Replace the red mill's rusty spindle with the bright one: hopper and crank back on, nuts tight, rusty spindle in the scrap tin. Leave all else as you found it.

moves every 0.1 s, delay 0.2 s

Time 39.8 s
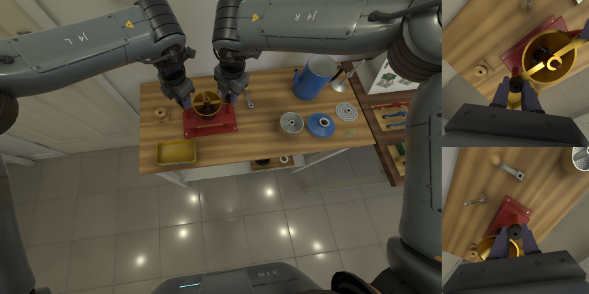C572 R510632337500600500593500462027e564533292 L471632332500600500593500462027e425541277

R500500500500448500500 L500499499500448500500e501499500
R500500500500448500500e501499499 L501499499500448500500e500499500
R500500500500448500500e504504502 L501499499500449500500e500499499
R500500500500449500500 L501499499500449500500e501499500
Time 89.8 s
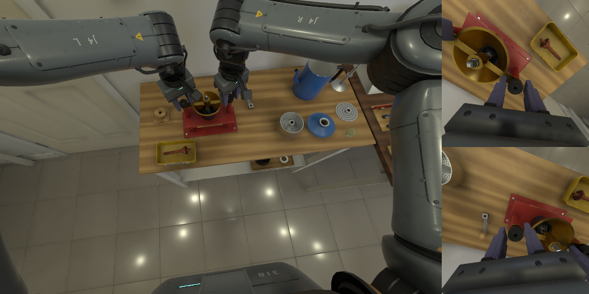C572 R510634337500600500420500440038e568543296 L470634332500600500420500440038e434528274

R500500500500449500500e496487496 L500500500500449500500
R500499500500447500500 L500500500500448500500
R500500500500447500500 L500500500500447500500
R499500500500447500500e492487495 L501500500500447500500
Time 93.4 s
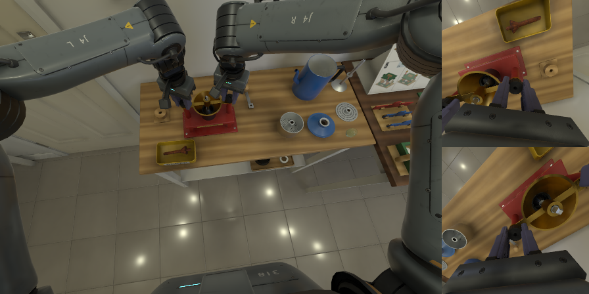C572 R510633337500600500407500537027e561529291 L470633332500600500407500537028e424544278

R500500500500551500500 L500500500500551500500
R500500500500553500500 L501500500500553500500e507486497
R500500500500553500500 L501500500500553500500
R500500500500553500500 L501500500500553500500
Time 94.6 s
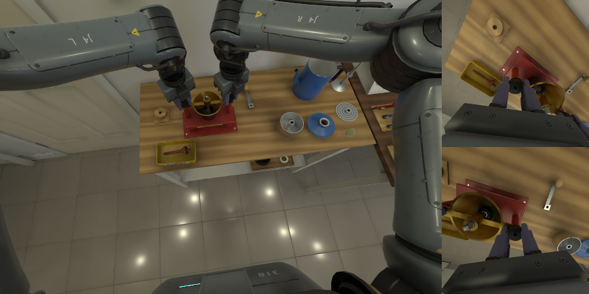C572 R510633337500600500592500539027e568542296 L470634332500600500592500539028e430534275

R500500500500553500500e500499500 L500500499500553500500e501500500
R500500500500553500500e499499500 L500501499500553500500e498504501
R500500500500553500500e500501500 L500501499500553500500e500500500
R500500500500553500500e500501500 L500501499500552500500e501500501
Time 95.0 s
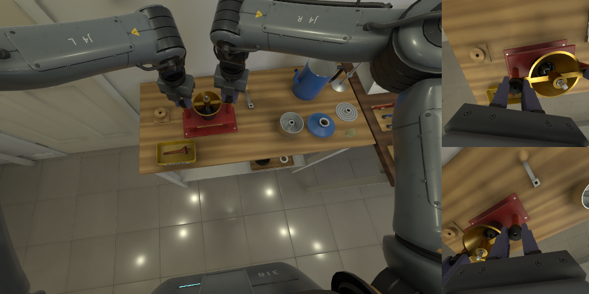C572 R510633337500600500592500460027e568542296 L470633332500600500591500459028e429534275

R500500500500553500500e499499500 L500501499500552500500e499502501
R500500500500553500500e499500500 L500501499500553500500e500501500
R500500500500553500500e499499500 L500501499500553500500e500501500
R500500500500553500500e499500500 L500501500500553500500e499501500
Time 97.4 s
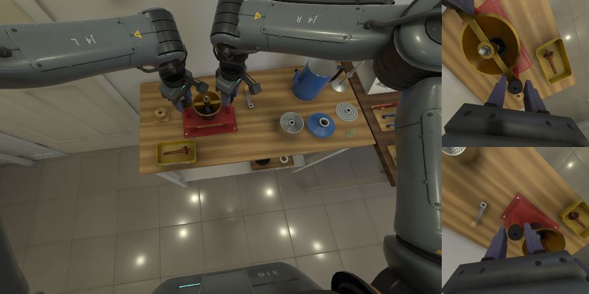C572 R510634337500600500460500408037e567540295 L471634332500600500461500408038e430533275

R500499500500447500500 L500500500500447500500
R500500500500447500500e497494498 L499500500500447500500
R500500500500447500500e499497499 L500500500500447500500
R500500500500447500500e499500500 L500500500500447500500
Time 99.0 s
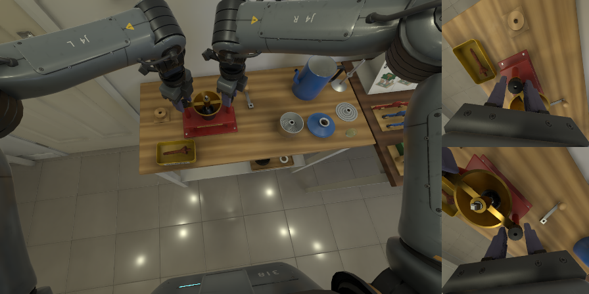C572 R510633337500600500528500596037e564534293 L470634332500600500528500596038e425543277

R500499500500447500500e500499499 L500500500500447500500e500499500
R500499500500447500500 L500499500500448500500e500500500
R500500501500447500500 L500500500500447500500e499502500
R500500500499447500500 L500500500500447500500e500500500
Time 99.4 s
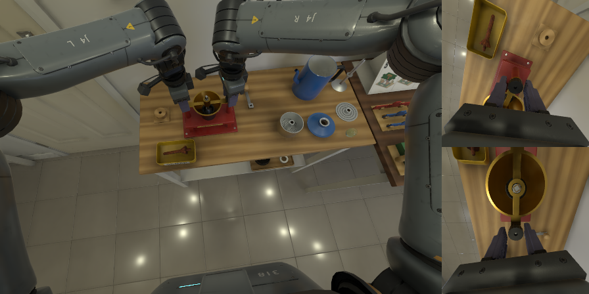C572 R510633337500600500449500586037e564533293 L470633332500600500449500586038e425542277

R500500500499451500500 L500500500500451499500e500499500
R500499500500470500500 L500500500500470499500
L500500500500489500500
R500500500
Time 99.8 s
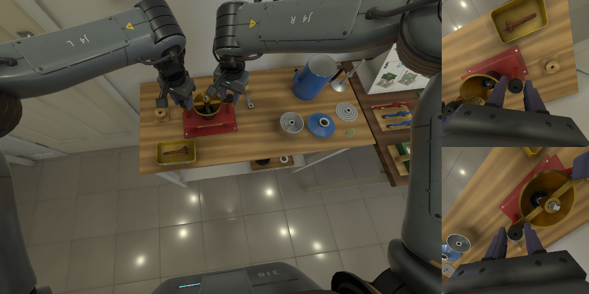C572 R510633337500600500407500536037e560528290 L470633332500600500407500537038e425543277

R500500500500500500463 L500500500500500500463
R500500500
hold
hold
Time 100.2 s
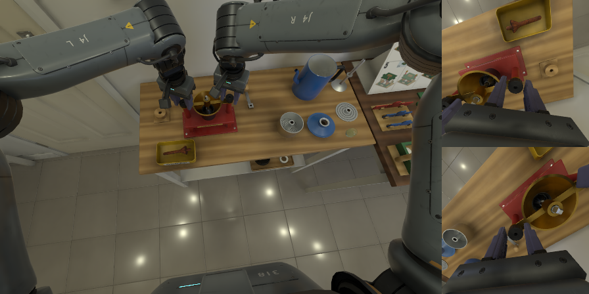C572 R510633337500600500406500535037e560528290 L470633332500600500406500535038e425543277

hold
hold
R500500500500504500500 L500500500500504500500
R500500500500523500500 L500500500500523500500
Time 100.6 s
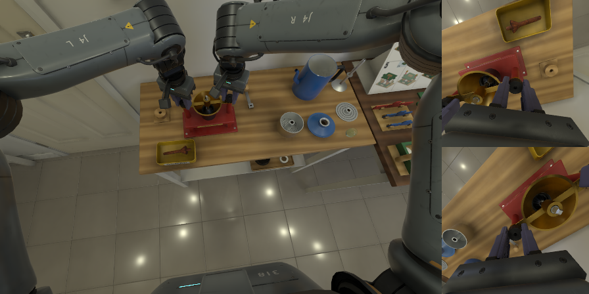C572 R510633337500600500406500535027e560528290 L470633332500600500406500535027e425543277

R500500500500543500500 L500500500500543500500e506488498
R501500500500551500500 L500500500500551500500
R501500500500552500500 L500500500500553500500
R501500500500553500500 L500500500500553500500
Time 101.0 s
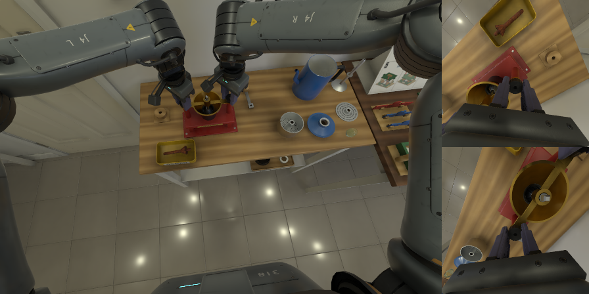C572 R510633337500600500438500578027e563532292 L470633332500600500438500578027e426539276

R501500500500553500500 L500500500500553500500e508485496
R501500500500553500500 L500500500500553500500e507490498
R501500500500553500500 L500500500500553500500e502499500
R501500500500553500500 L500500500500553500500
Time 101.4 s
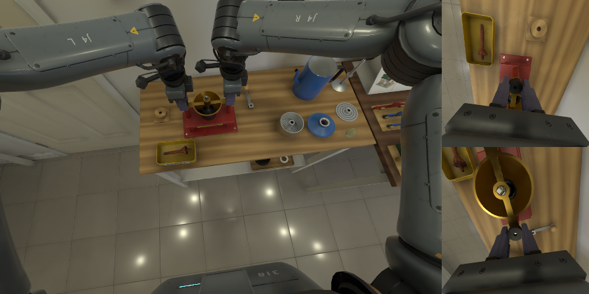C572 R510633337500600500525500597027e566538295 L470633332500600500525500597027e429534275

R501500500500553500500 L500500500500553500500e501499500
R501500499500553500500e502505502 L500500500500553500500e498503501
R501500499500553500500e500500500 L500500499501553500500
R501500499500553500500e499499500 L500500499501553500500e500499500
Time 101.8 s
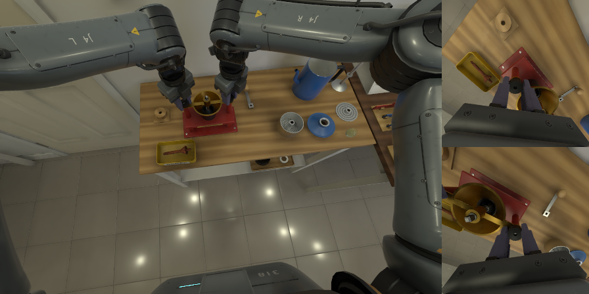C572 R510633337500600500582500557027e568543296 L470633332500600500582500557027e429534275

R501501499500553500500e499498500 L500500499500553500500e498503501
R500501499500553500500e499500500 L500500499500553500500e500500500
R500501499500553500500e499501500 L500500499500553500500e500499500
R500501499500553500500e500501500 L500500499500553500500e499501500
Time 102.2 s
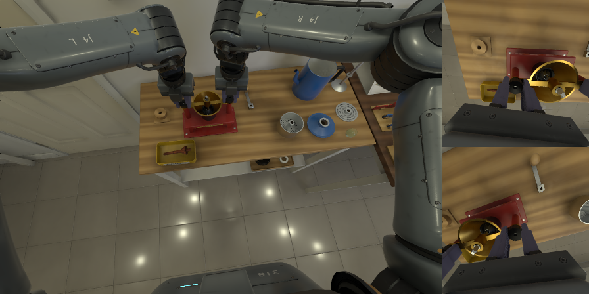C572 R510633337500600500598500479027e568542296 L470633332500600500598500479027e430534275

R500501499499553500500e499499500 L500500499500553500500e500501500
R500501499499552500500e499500500 L500500499500552500500e500500500
R500501499500552500500e499500500 L500500499500553500500e500500500
R500501499500554500500e499499500 L500500499500554500500e500499500
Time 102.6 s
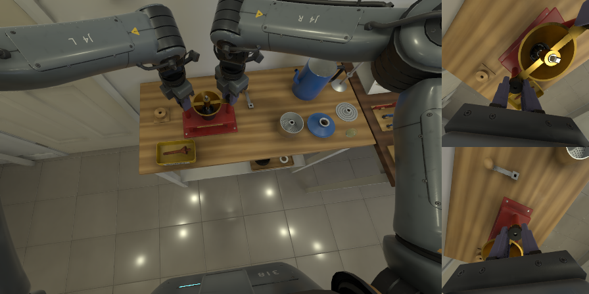C572 R510633337500600500552500415027e568542296 L470633332500600500552500415027e429534275

R500501500500554500500e499501501 L500501500500554500500e500499500
R500501500500554500500e499502501 L500501500500554500500e500500500
R500501500500555500500e500504501 L500501500500555500500
R500500500500555500500e500500500 L500500500500555500500e506492497
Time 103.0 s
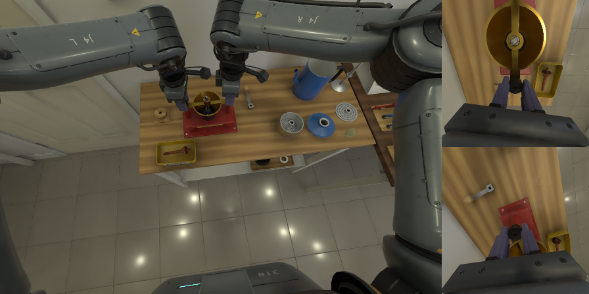C572 R510634337500600500464500407029e568542296 L470634332500600500465500407029e430534275

R500500500500550500500 L500500499500550500500
R500500500500531500500e500503501 L501500499500531500500
R500500500500512500500 L500500500500512500500
hold
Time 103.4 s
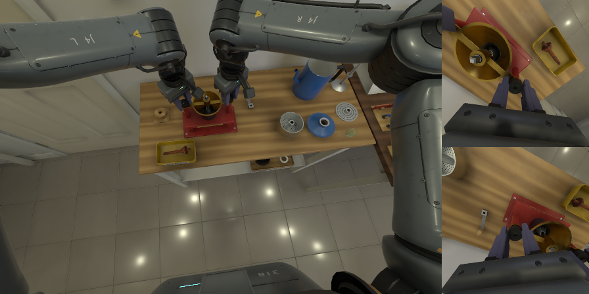C572 R510633337500600500420500440028e568543296 L471634332500600500420500440028e432530274

hold
R500500500500500500510 L500500500500499500510
hold
hold
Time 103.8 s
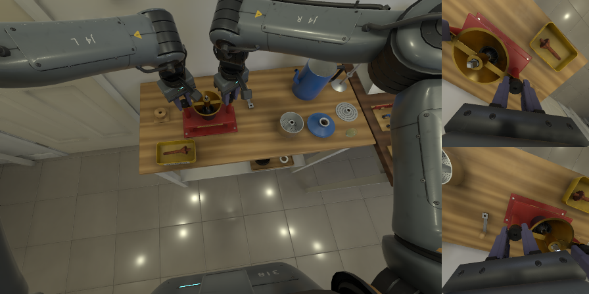C572 R510633337500600500419500442027e568543296 L471634332500600500418500442028e432530274

hold
hold
L500500500500500500500
R500500500500496500500 L500500500500497500500
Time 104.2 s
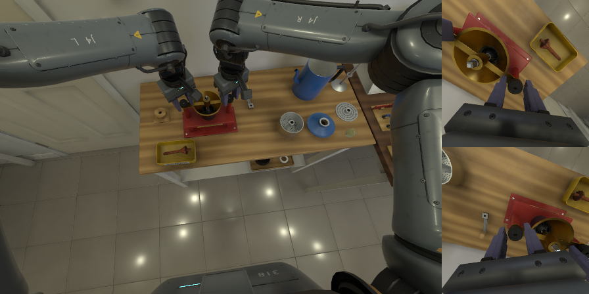C572 R510633337500600500419500442038e568543296 L471634332500600500419500442038e432530274

R500500500500478500500 L500500500500478500500
R500500500500458500500e497489497 L500500500500458500500
R500500500500450501500 L500500500500449500500
R500499500500448500500 L500500500500448500500
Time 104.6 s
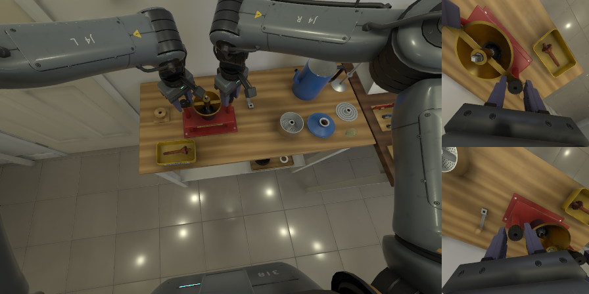C572 R510634337500600500442500418038e567541296 L471634332500600500442500418038e430533275

R500500500500448500500e493486495 L500500500500448500500
R499499500500448500500 L500499500500448500500
R500499500500448500500 L500500500500448500500
R500500500500448500500e498496498 L500500500500448500500
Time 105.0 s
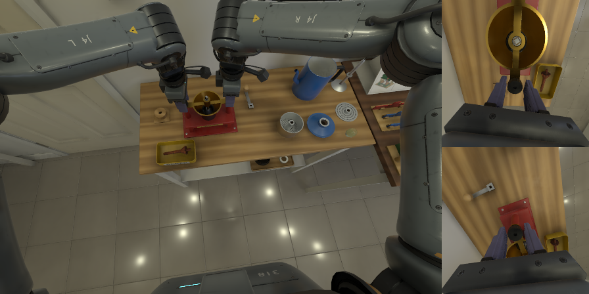C572 R510633337500600500528500404038e565535294 L471634332500600500529500404038e427539277

R500500500500448500500e500501500 L500500500500448500500e497509502
R500500500500452500500e501501500 L500500500500452500500e500502501
R500500500500470500500 L500500501500470500500
hold
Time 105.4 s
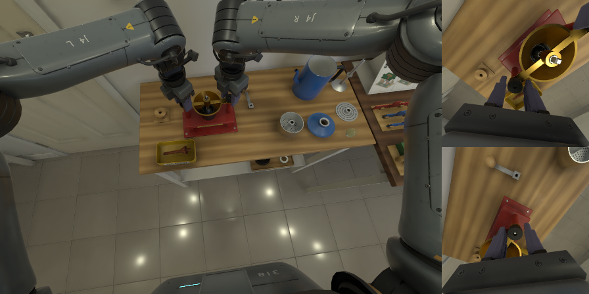C572 R510633337500600500582500443038e564534293 L470633332500600500582500443038e425542277

R500500500 L500500500
R500500500500500500463 L500500499500500500463
hold
L500500500
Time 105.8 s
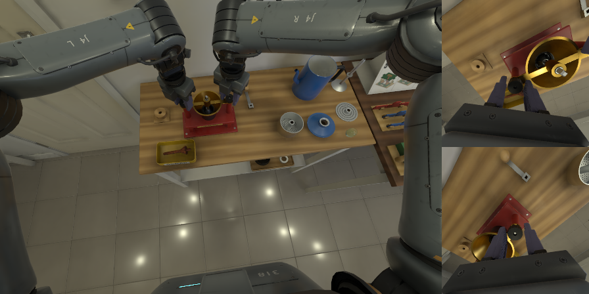C572 R510633337500600500587500451038e564534293 L470633332500600500587500451038e425542277

hold
hold
hold
R500500500500504500500 L500500500500504500500
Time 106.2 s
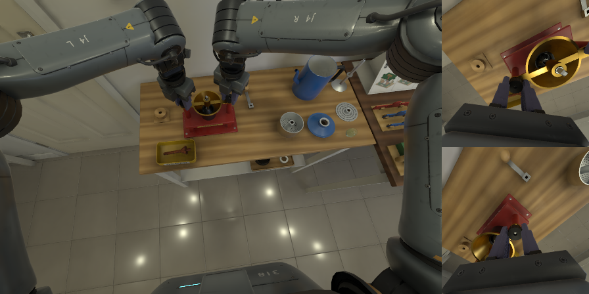C572 R510633337500600500587500451027e564534293 L470633332500600500587500451027e425542277

R500500500500523500500 L500500500500523500500
R500500500500543500500 L500500500500543500500
R501500500500552500500 L500500500500552500500
R501500501500553500500 L500500500500554500500e509484497
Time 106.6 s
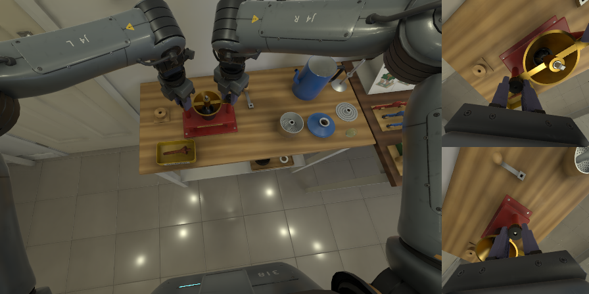C572 R510633337500600500559500419029e566537294 L470633332500600500559500419029e426540277

R501500500500553500500 L500500500500553500500
R500500500500554500500e504511503 L500500500500553500500
R500501500500553500500e500504501 L500500500500554500500e504493498
R500501500500553500500e500500500 L500500500500553500500
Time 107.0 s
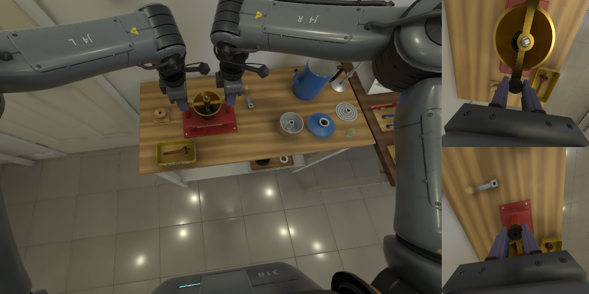C572 R510633337500600500492500400028e568542296 L470634332500600500493500400028e429534275

R500500500500554500500e499500500 L500500500500553500500
R500500500500549500500 L500500500500550500500
R500500500500531500500 L500500499500531500500
L500500500500511500500
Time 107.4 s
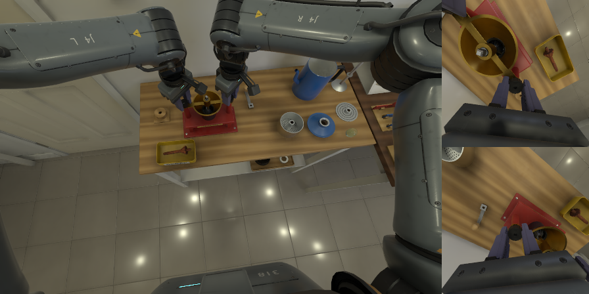C572 R510633337500600500421500438029e568543296 L470633332500600500421500438029e432530274

hold
hold
R500500500500501500512 L500500500500500500512
hold
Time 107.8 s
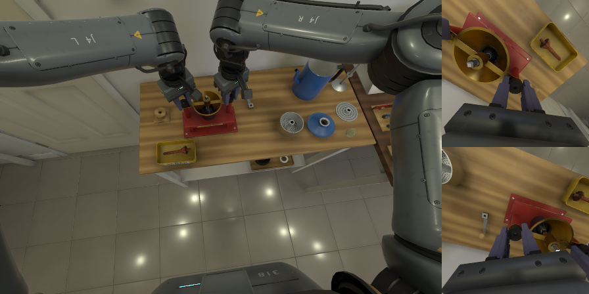C572 R510633337500600500419500442028e569544296 L470633332500600500419500442028e433529274

hold
R500500500500500500500
hold
hold
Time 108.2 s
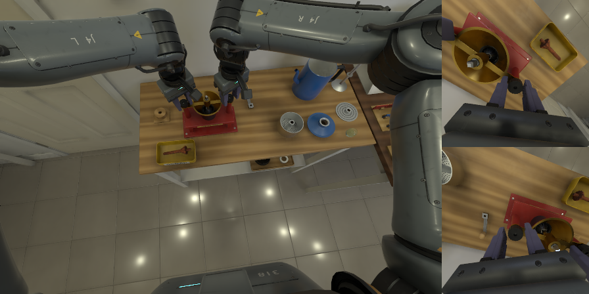C572 R510633337500600500419500442040e569544296 L470633332500600500419500442040e433529274

R500497500500499500500e499493498 L499497499
R500479501502494500500e500476493 L497481498502495500500
R500462502504487501500e504466489 L494466496504488499500
R502462503508475501500e511467487 L490471495507476496500
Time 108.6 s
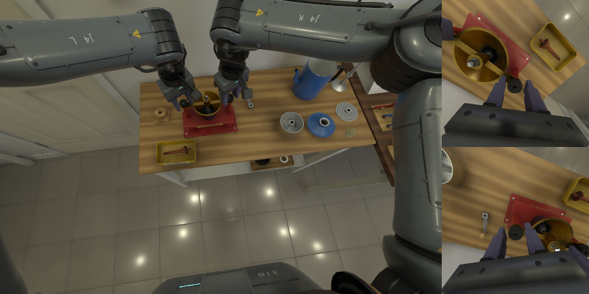C572 R510629337500600501421501439040e568539295 L470630331500600501421501439040e431527273

R505472503512465499500 L487485493510465494507
R509479503513460497500 L487492492511461492500
R513484505514460496507 L488493494511461490500
R516488507514461494500 L489495495511461488500
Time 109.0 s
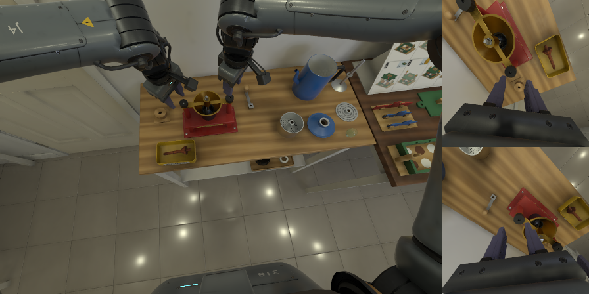C572 R512616339497599516459514410040e576527289 L465621329504599516458517411040e415524266

R517492506515461492500e522485487 L490496495510461486500
R516496506515461490500e521486486 L489496495509462483500
R517497506516462488500e520489487 L489496495509463481500
R517498505516463486500e525500492 L489496494509464480500
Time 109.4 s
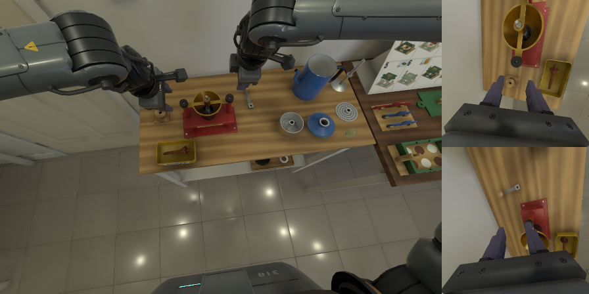C572 R520612342492593535519536409047e586520284 L460619326510593536520534408047e398528258

R517498505517463484500e531513498 L489496494508464478500
R517500506517465483500e533520500 L489495494507465476500
R518501506517466481500e529515496 L487495493507467475500
R517504505518467479500e527516495 L484495491507468473500
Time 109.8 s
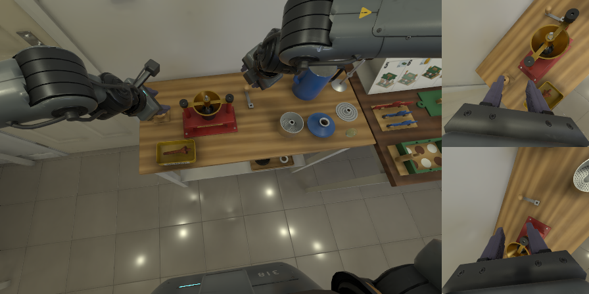C572 R527611344488584553572544446047e599524282 L455617324514583554574527439047e385535249

R517507505519468477500e527520496 L484494490506472474500
R515513505519470476500e527526498 L490496493503483484500
R513519505518472476500e526535500 L497499498501494494500
R509531504514480481500e519537503
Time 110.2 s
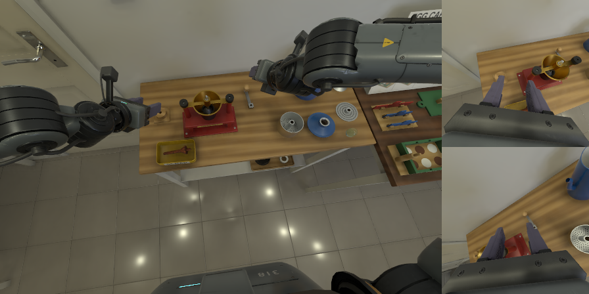C572 R535616347484569570598517505047e611533280 L449615320517572567597500476047e374543238

R505543501509488488500e511539506
R501550500504494494500e506540507
R501552500e505544506
R500553500e502542506
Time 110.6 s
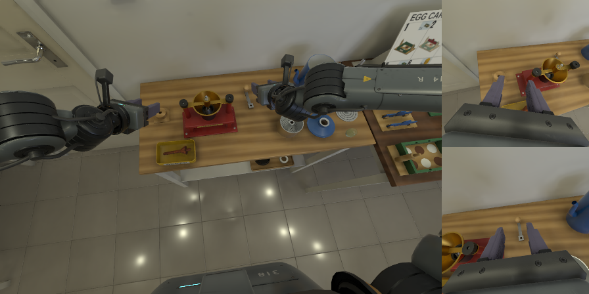C572 R537632347483564575598500522047e616550282 L449615320517572567597500476047e374543238

R500550500e501539502
R499531500e501525501
hold
hold
